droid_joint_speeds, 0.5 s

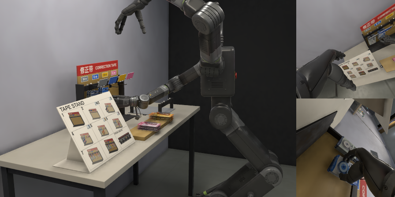R joints 58 21 -85 78 -58 -36 32, 654 -7 149, 99 -15 5, 15 99 5, 44, tips 15 17 124, 24 75 125, 6 75 125, -10 43 56, -22 42 51. L joints 7 127 32 94 121 -83 22, 370 365 567, 0 0 -100, -100 0 0, 96, tips 15 12 123, 21 -106 124, 4 -106 125, -13 -107 122, -28 -104 102. Torso joints 289. Base. Camera -78 1749 542, 26 -95 -19, -97 -26 -1

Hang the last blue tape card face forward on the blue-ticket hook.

[0.00, 0.00, 0.00, 0.00, -0.01, 0.00, 0.00, 0.49, -0.004, -0.052, 0.010, 0.004, 0.030, 0.004, 0.000, 0.029, 0.007, 0.000, 0.000, 0.000, 0.000, 0.000, 0.000, 0.00, 0.00, 0.00, 0.00, 0.00, 0.00, 0.00, 0.00, 0.000, 0.000, 0.000, 0.000, 0.000, 0.000, 0.000, 0.000, 0.000, 0.000, 0.000, 0.000, 0.000, 0.000, 0.000, 0.000, 0.000, 0.000, 0.000]
